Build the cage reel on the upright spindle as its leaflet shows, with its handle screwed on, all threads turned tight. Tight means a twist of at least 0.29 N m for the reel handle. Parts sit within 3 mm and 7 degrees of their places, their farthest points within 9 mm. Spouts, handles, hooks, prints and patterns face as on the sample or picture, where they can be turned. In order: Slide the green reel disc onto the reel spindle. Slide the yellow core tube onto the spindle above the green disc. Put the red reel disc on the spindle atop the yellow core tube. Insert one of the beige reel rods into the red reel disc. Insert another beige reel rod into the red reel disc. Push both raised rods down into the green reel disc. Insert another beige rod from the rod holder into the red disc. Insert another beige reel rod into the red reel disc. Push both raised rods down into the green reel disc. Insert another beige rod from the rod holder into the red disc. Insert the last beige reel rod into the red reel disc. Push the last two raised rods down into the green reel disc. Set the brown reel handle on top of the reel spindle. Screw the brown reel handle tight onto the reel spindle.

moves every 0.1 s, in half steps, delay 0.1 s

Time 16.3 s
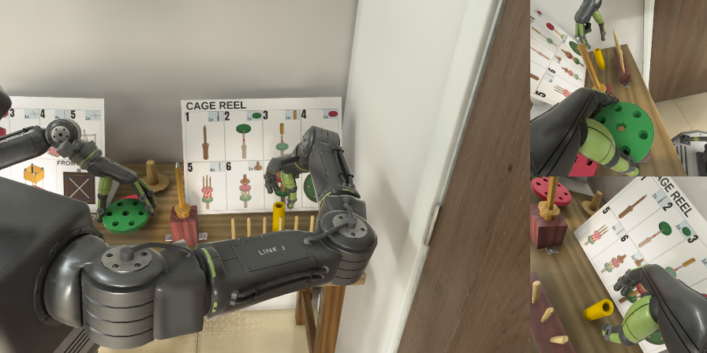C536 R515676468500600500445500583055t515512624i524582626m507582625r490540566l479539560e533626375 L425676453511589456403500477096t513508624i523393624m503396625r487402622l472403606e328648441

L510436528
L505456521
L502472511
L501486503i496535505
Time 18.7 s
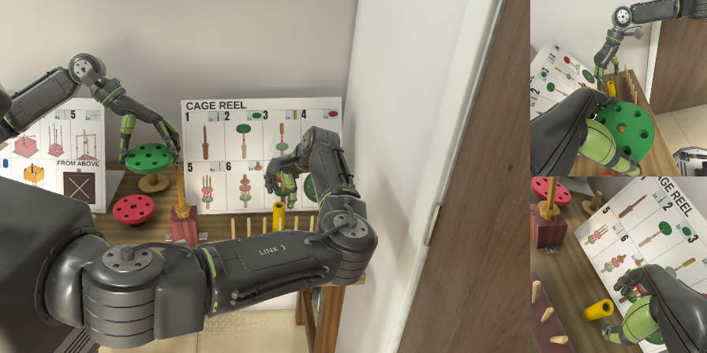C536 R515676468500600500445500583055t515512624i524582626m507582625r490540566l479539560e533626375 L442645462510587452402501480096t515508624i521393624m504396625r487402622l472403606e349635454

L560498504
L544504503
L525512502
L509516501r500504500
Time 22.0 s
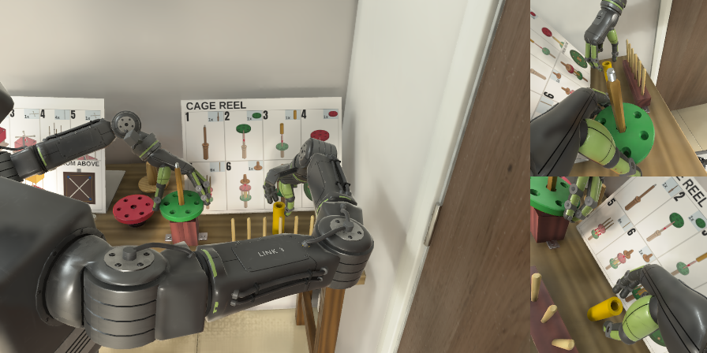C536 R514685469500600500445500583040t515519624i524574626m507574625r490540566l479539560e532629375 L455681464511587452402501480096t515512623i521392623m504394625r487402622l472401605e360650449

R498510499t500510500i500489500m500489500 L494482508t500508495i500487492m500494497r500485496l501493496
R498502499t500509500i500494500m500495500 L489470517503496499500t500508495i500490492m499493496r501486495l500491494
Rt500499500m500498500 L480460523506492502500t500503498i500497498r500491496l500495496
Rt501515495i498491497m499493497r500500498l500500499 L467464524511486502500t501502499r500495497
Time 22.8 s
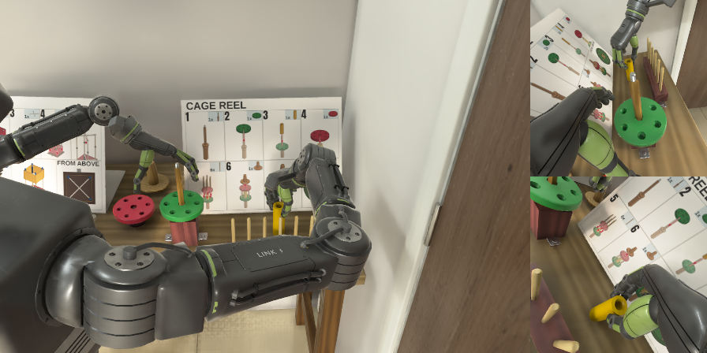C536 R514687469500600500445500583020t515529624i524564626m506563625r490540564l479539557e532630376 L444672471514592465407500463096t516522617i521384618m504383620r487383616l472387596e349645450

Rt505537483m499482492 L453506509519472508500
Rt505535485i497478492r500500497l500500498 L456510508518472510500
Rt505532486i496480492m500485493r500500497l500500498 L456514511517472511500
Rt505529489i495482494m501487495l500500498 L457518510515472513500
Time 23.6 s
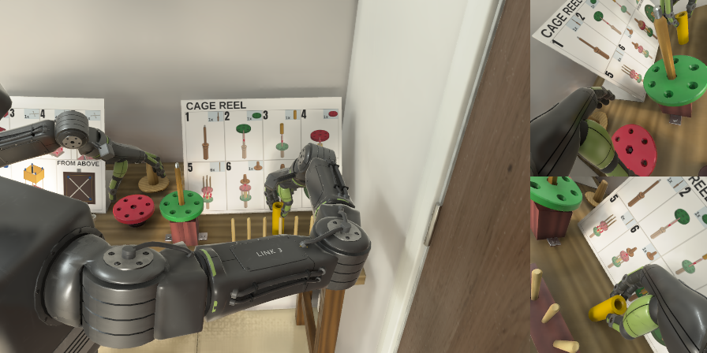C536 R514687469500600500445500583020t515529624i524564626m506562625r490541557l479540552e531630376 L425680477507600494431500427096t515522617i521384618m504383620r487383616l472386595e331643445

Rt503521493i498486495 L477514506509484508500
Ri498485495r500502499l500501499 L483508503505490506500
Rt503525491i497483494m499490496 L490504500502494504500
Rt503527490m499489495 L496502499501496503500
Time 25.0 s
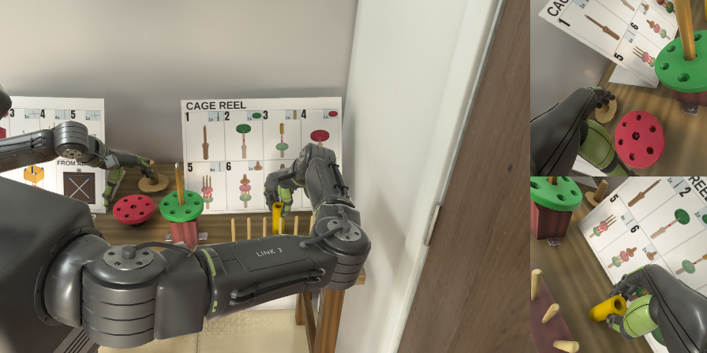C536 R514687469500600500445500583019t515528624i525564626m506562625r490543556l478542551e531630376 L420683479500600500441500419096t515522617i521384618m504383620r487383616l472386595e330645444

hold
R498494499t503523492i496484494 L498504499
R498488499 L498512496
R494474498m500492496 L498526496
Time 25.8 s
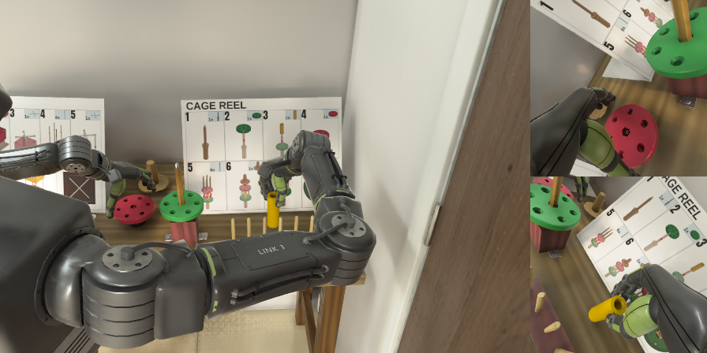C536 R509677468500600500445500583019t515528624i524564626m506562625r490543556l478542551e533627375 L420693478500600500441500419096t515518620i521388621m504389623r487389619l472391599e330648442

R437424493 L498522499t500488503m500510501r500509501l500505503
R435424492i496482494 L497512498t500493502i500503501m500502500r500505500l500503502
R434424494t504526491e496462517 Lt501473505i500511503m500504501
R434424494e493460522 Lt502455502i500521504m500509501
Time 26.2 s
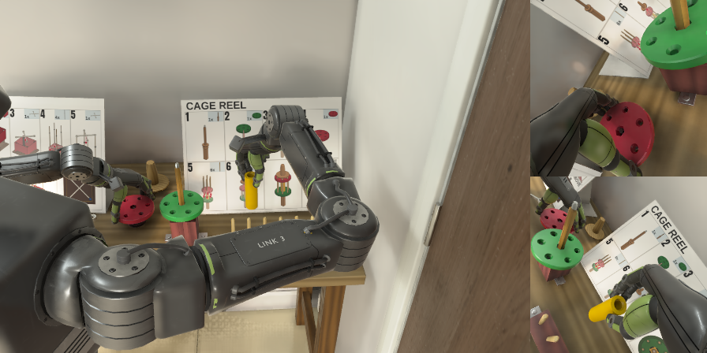C536 R496661467500600500445500583019t515528624i524564626m506562625r490543556l478542551e533620376 L420697478501600501441501419096t515513622i521395625m504398625r487400622l472400605e330651440

R434424494e490466522 Lt503450501i500525504m500512501
R436424495t503525491i497483493e488464525 Lt503448501i499530504m500517500r500502500l500502501
R436426495e484462528 Lt503448501i499530504r500504500l500504502
R437428493e481462528 Li499530504
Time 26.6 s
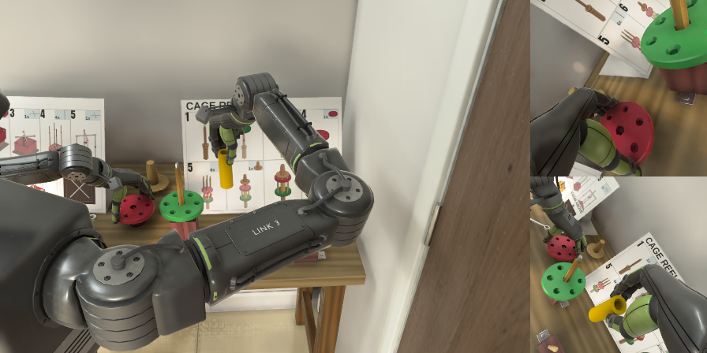C536 R481644466500600500445500583020t516528624i523564626m506562625r490543556l478542551e531612381 L420697478501600501441501419096t515511623i521396625m503399626r487401621l472401605e330651440

R438428494t503526491i498482494m500490496e479460527 Lt503446501i499528504m501515500
R446438494t503529489i498481493m500489495
R456446497i497480493
R469462496
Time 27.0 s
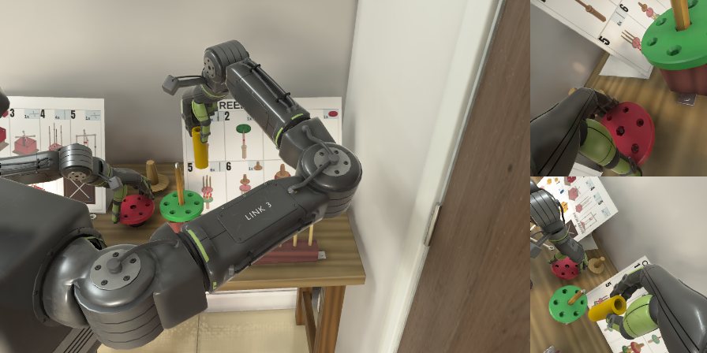C536 R469630465500600500445500583019t515528624i525564626m506562625r490543556l478542551e527603387 L420697478501600501441501419096t515512623i521397625m504399626r487404621l472404607e330651440

R481476496i496481493
R489486498
Rt503527490m500490496
hold
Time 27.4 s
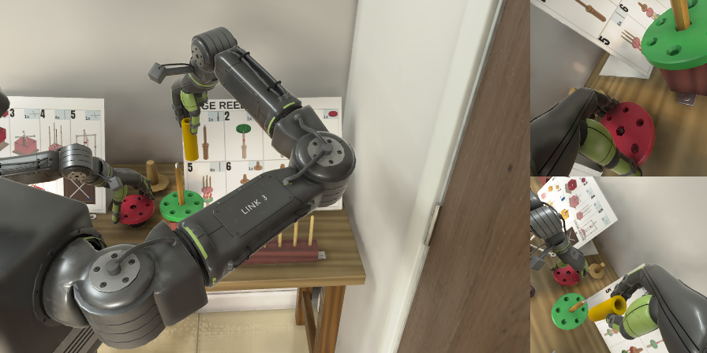C536 R465625464500600500445500583019t515528624i523564626m506562625r490543556l478542551e524600389 L420697478501600501441501420096t515512623i521397625m504399626r487404621l472404607e330651440

hold
hold
hold
R503500499
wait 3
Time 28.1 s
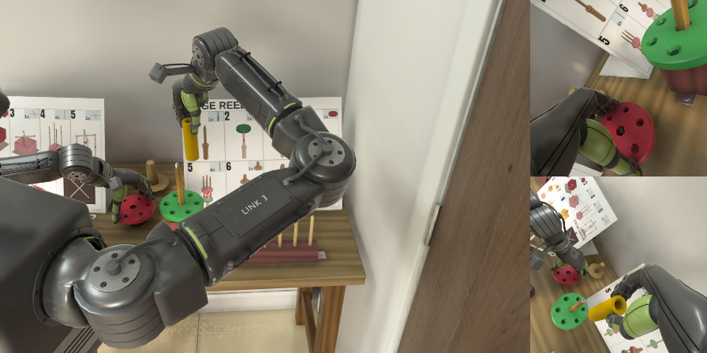C536 R465625464500600500445500583019t515528624i523564626m506562625r490543556l478542551e524600389 L420697478501600501441501419096t515512623i521397625m504399626r487404621l472404607e330651440

R489500498
R478500497
R465502498503500499500
R458506498
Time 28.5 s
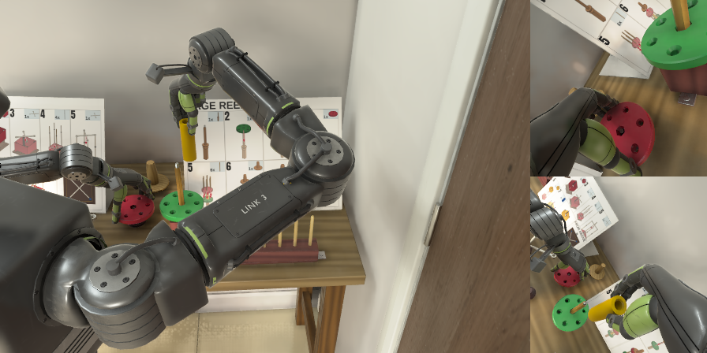C536 R463626464500600500445500583019t515528624i523564626m506562625r490543556l478542551e524600390 L420697478501600501441501419096t515512623i521397625m504399626r487404621l472404607e330651440

R468514497
R485518497
R497522498
R500524500
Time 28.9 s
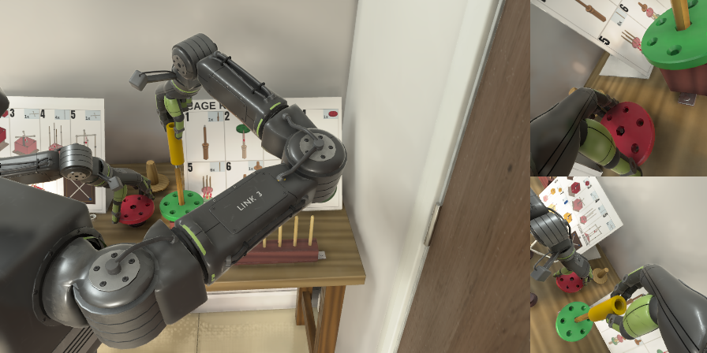C536 R456629464500600501445499583019t515528624i523564626m506562625r490543556l478542551e522601392 L420697478501600501441501420096t515512623i521397625m504399626r487404621l472404607e330651440

R500528500e506510495
R499536497
R499550497
R500564500
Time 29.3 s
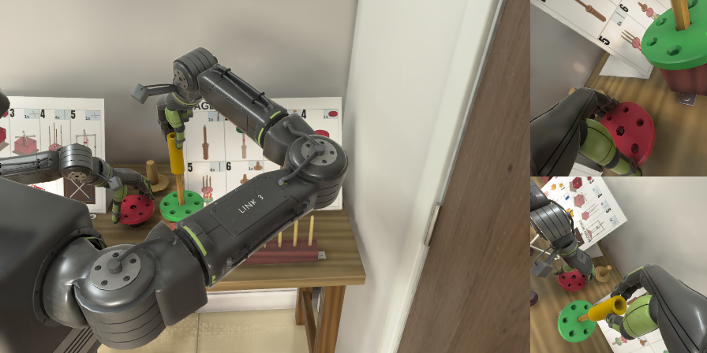C536 R456636464500600501445499583019t515528624i523564626m506562625r490543556l478542551e523604392 L420697478501600501441501420096t515512623i521397625m504399626r487404621l472404607e330651440

R501572498
R501572498
R500562500502500501500t502527490
R500548500e503522495
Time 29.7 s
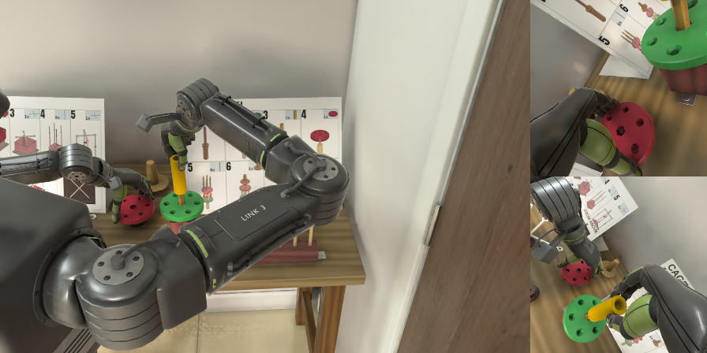C536 R456651464500600501445499583019t515528624i523564626m506562625r490543556l478542551e524612391 L420697478501600501441501419096t515512623i521397625m504399626r487404621l472404607e330651440

R499528497e502508497
R499514497
R500504500
hold
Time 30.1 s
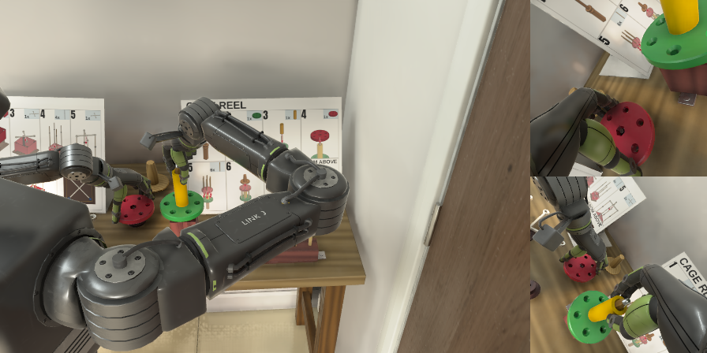C536 R456659464500600502445498583019t515528624i523564626m506562625r490543556l478542551e524615390 L420697478501600501441501419096t515512623i521397625m504399626r487404621l472404607e330651440

hold
Lt504445501i499526504
Rt502520493i499486495m500492497
Rt500507498i500495499m500497499
Rt500499500i500501500m500501500
Rt500497500i499504500m500504500
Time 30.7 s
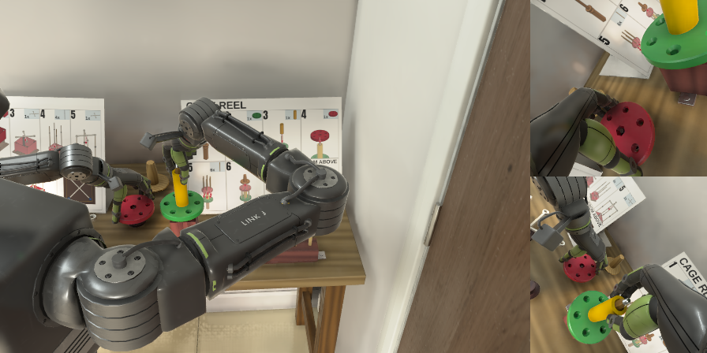C536 R456659464500600502445498583020t515528624i524564626m506562625r490543556l478542551e524615390 L420697478501600501441501420096t516512623i521397625m504399626r487404621l472404607e330651440

Rt500496500i499505500m500506500
Rt500484500i500517499m500519500r500499502l500499504
Rt500487500i500514499m500515500r500498506l500499503
Rt501491500i500509500r500500505l501498506
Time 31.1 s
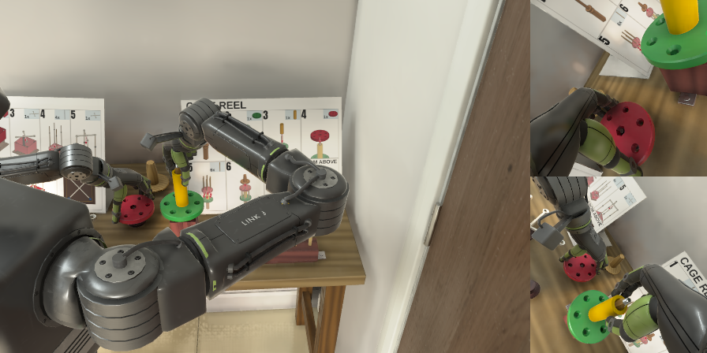C536 R456659464500600502445498583034t514521624i523571626m506570625r490542557l478541551e524616390 L420697478501600501441501420096t516512623i521397625m504399626r487404621l472404607e330651440

Ri500502500r500499503l500500503
Rr500500502l500500503
Rt500501500r500500502l500500502
Rr500500502
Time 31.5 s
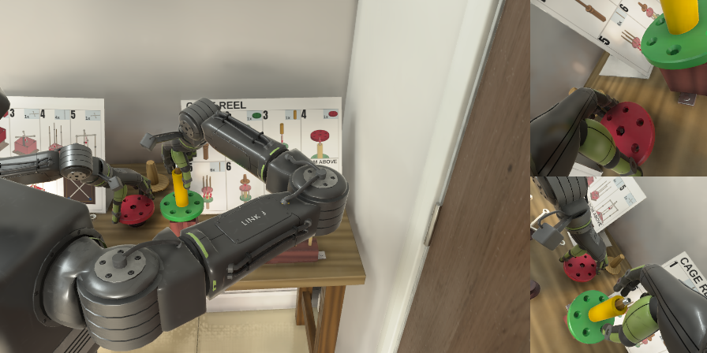C536 R456659464500600502445498583053t515513624i523580625m506581625r490541563l478540557e524616390 L420697478501600501441501420096t516512623i521397625m504399626r487404621l472404607e330651440

Rr500500502 L498510496
Rr500500502l500500501 L498504496
Rr500500502 L498494496e500490507
L501470496499502502500
R499496497r500499501 L505440493500504500500
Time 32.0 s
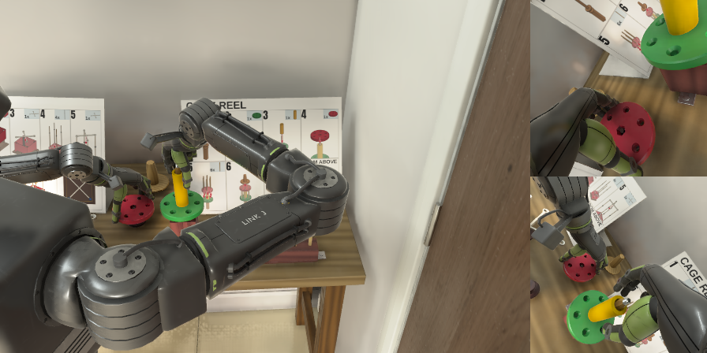C536 R456659464500600501445499583052t515513624i523580625m506581625r490541565l478540559e524616390 L420696478500600500441500420096t516512623i521397625m504399626r487404621l472404607e330650441

Rl501499501 L511414491502506501500
R501490496 L516402487502508501500t501446501i499526504
R502470497 L521396487500510500500
R502450497 L522396489499512502500
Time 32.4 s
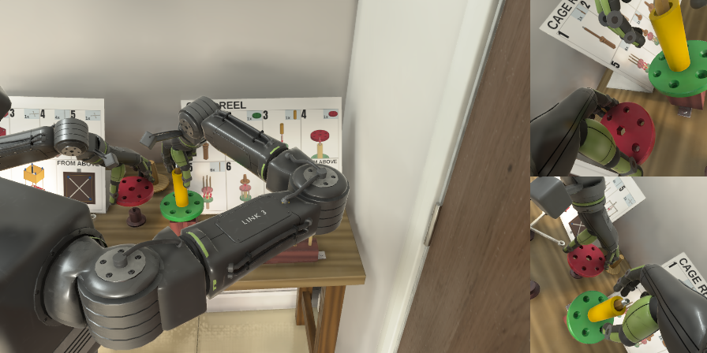C536 R456657464500600502445499583052t515513624i523580625m506581625r490540566l479539560e524615390 L423677476500600501437501423096t516512623i521397625m504399626r487404621l472404607e332644445

R510442492500496500500 L527400485500512500500
R519444486500492500500 L532406481500512500500r501507501e539456529
R531460480498488499500 L539418478500510500500
R542480473498486499500 L543434476500510500500
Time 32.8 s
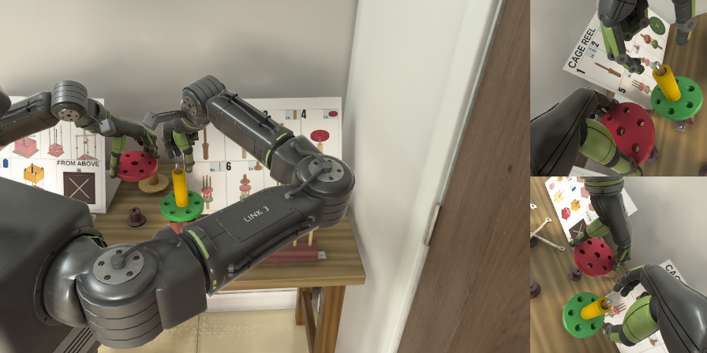C536 R459646462500600502441498581052t515513624i523581625m506581625r490540566l479539560e526610389 L429656473500600500430500429096t516512623i521397625m504399626r487405622l472404607e339635451

R550504469499484502500 L542450478500510500500
R552522466499482502500 L537462482500508500500
R555542465500482500500 L526478486
R555560465498482499500 L517488490500502500500
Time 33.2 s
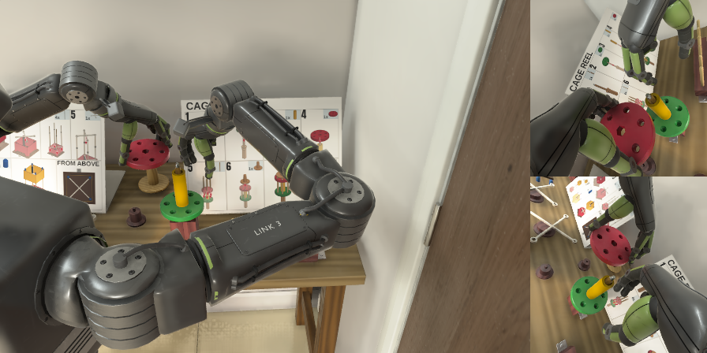C536 R471648456499600501431499573052t515513624i523581625m506581625r490540566l479539560e531612381 L438647469500600500425500434096t516512623i521397625m504399626r488405622l472404607e349630455

R552568466498482499500e522532450
R551564467500484500500e518524456
R544554472500486500500
R533544476498490499500
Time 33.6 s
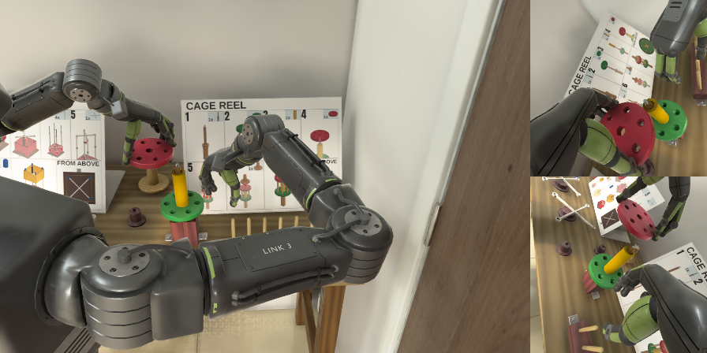C536 R483663449500600500423500564052t515513624i523581625m506581625r490540566l479539560e537619370 L440646468500600500425500434096t516512623i521397625m504399626r488405622l472404607e351629456

R522526486500494500500
R513516492500496500500
R505506496
R499500497
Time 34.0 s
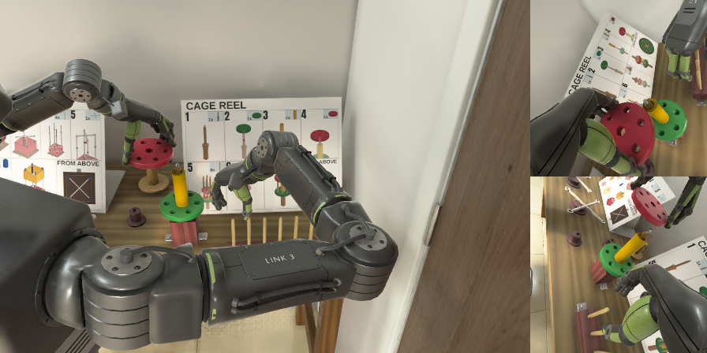C536 R488669446500600500420500560052t515513624i523581625m506581625r490540566l479539560e538622365 L440646468500600500425500434096t516512623i521397625m504399626r488405622l472404607e351629456

hold
hold
hold
Lt500446501r500505500
R496496499
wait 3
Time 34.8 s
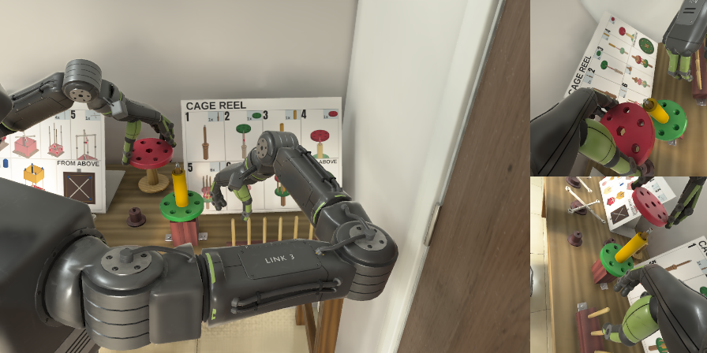C536 R487669446500600500420500560052t515513624i523581625m506581625r490540566l479539560e538622365 L440646468500600500425500434096t515512623i521397625m504399626r487405622l472404607e351629456

Rt500499500i500501500m500499500
Rt500494501i499507501m499490497
Rt500485501i496516501m499471479
Rt500479499i494521499m500465460
Rt500481498i494517497m501476456
Rt500488498i495509497m501491474
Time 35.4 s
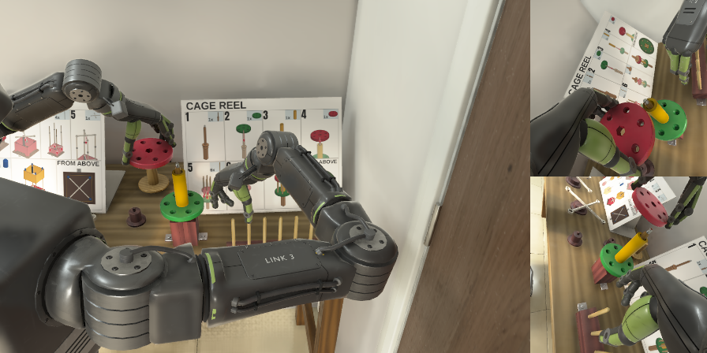C536 R487669446500600500420500560059t515500625i520596626m505552604r490540566l479539560e538622365 L440646468500600500425500434096t515512623i521397625m504399626r487405622l472404607e351629456

Ri497504499m501498490
Rm500500495
hold
hold
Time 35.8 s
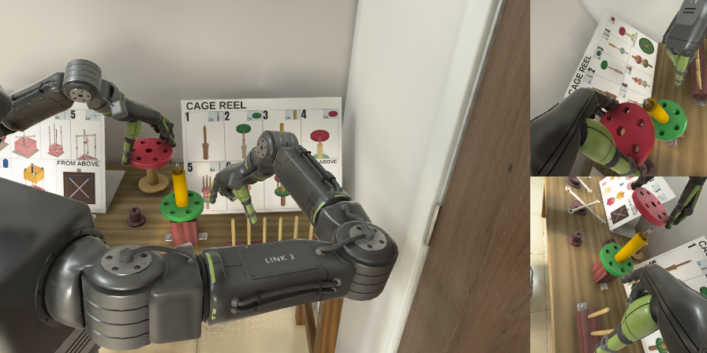C536 R487669446500600500420500560071t515488623i515606623m506543577r490540566l479539560e538622365 L440646468500600500425500434096t515512623i521397625m504399626r487405622l472404607e351629456

hold
Rt500511501i500483502 L508496496
L521496490499500497500t502446501i499525504
Rt500514501i500485501 L539494485497500493500
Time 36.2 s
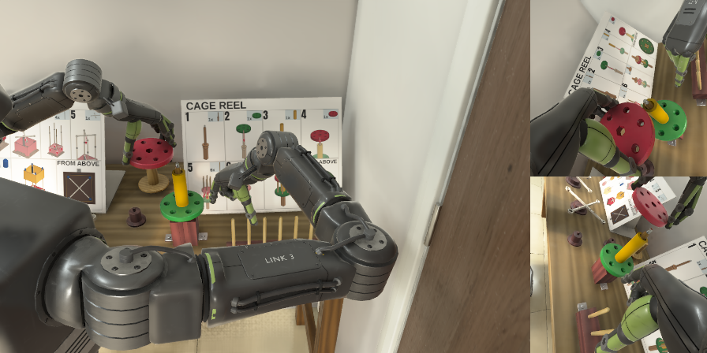C536 R487669446500600500420500560067t515490624i515602625m506544574r490540566l479539560e538622365 L440646468500600500425500434096t515512623i521397625m504399626r487405622l472404607e352629456

Rt500512500i500489500 L552492480496500492500
Rt500513500i500489500 L555492479497500493500
Rt500513500i500489500 L547498484497498493500
Rt500512500i500489500 L528506490
